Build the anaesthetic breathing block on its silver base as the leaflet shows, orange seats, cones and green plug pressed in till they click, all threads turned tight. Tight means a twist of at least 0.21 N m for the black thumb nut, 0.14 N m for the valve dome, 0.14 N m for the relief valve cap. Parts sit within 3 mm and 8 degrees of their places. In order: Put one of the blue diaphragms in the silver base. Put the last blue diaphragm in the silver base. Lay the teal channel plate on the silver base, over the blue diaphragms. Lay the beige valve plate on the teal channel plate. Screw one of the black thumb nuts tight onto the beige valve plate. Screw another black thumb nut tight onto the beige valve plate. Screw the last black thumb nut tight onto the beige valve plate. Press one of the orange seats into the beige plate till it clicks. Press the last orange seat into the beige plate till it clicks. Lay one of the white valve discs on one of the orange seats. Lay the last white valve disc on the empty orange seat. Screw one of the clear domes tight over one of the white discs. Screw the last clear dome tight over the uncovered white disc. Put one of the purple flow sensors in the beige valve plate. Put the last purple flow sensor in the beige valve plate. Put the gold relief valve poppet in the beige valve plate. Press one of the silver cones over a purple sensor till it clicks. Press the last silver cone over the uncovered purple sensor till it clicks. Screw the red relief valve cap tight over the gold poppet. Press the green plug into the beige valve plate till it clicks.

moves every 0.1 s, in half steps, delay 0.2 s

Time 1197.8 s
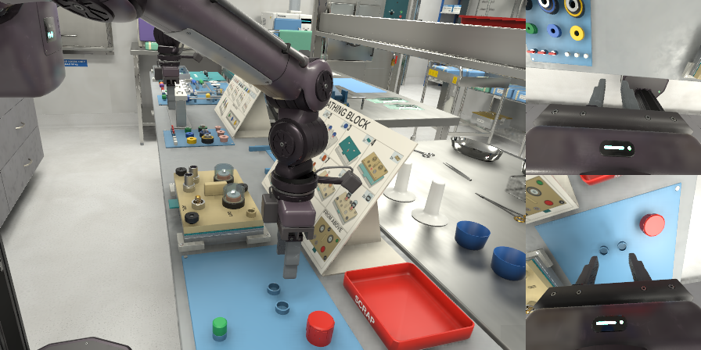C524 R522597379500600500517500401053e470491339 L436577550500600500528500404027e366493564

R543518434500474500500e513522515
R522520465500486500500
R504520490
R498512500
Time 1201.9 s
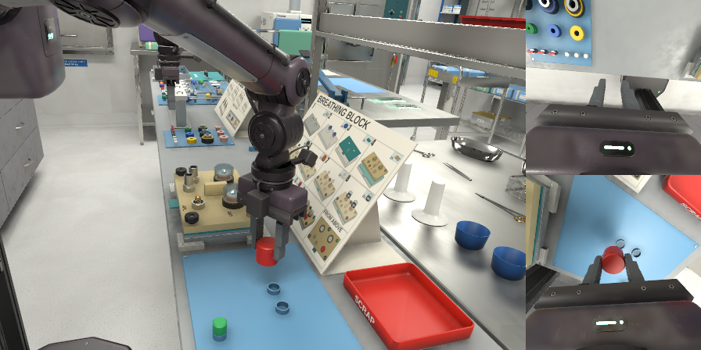C524 R510596393500600500580500440039e470492340 L436577550500600500528500404027e366493564

R426478593500454500500e526486553
R426478593500454502500e529490565
R428476593500454502500e527486569
R428478593502454500500e524484579
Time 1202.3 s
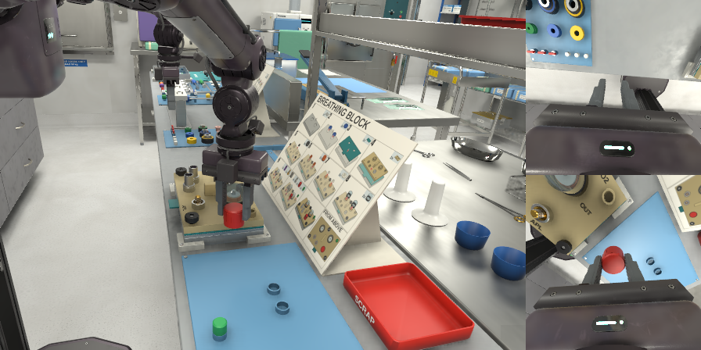C524 R494592414501600500596499472039e475488349 L436577550500600500528500404027e366493564

R428480589502454500500e520490587
R439488577500460502500
R455502558500470502500
R473514529502484500500
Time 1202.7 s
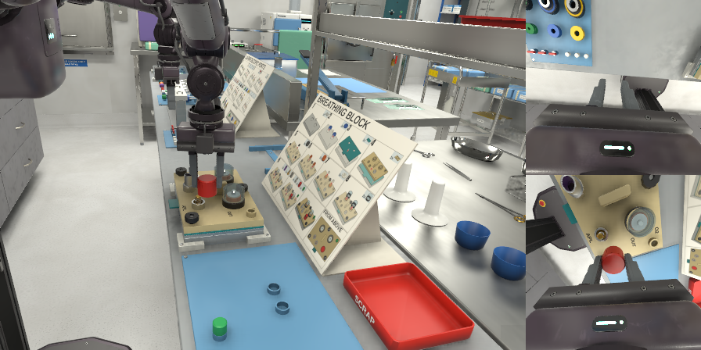C524 R479587435500600500600500508039e481485367 L436577550500600500528500404027e366493564

R492520506
R500514496
hold
hold
